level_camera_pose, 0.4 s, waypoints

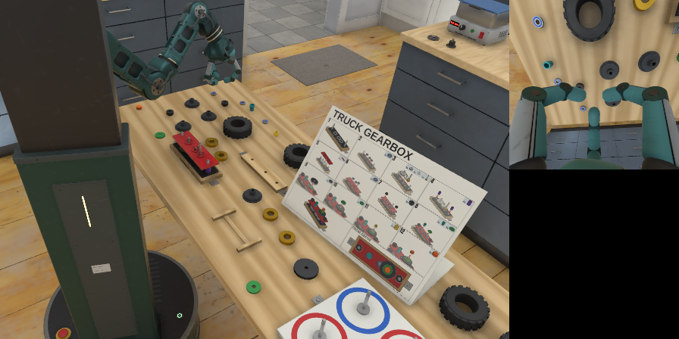R -82 710 1347, 0 100 0, -100 0 3, 28, tips 0 -22 137, 19 11 136, -19 11 136. Base. Camera 836, 3 63 78, 100 -5 0
R479678587500600500400500503028t500500500i500500500m500500500 B500500500

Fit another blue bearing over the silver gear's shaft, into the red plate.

R500700607500600500406500466028m499501500
